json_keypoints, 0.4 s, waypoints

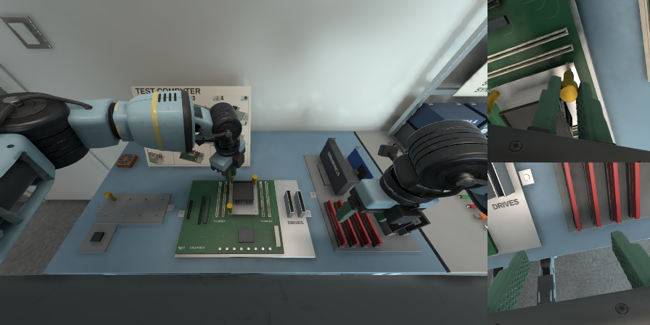R 326 -271 158, 0 0 -100, 1 -100 0, 84. L 496 42 85, 0 -1 -100, 85 -53 0, 17. Base. Head 0 50. Camera 181 0 525, 64 0 -77, 0 -100 0
{"right": {"points": [326.1, -270.9, 278.0, 325.8, -219.4, 157.9, 327.1, -323.2, 158.2]}, "left": {"points": [496.5, 43.8, 204.8, 512.1, 32.4, 84.9, 480.4, 52.3, 84.8]}, "base": [0.0, 0.0, 0.000], "head": [0.000, 0.874]}

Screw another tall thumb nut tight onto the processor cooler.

{"right": {"points": [326.1, -270.6, 277.8, 325.7, -219.1, 157.6, 327.0, -322.9, 158.0]}, "left": {"points": [496.1, 43.7, 194.6, 503.8, 35.6, 74.7, 489.3, 49.3, 74.5]}, "base": [0.0, 0.1, 0.000], "head": [0.002, 0.874]}
